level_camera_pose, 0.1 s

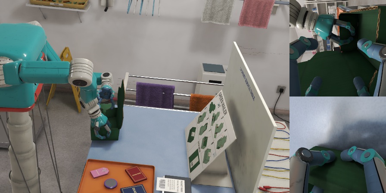R -102 1056 1456, 42 91 2, -69 30 66, 14, tips 0 -15 120, 15 0 121, 0 13 120, -13 0 121. L -127 981 1643, 5 15 -99, -67 74 8, 78, tips 0 46 123, 46 0 123, 0 -46 123, -46 0 124. Base. Camera 1087, 4 49 87, 100 -9 0
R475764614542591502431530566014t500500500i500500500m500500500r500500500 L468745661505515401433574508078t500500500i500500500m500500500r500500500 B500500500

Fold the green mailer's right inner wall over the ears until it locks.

R477764614556583503437540566000t500509496i483500491m500484492r518500490 L468749661505515401431572508090t500511500r481500497
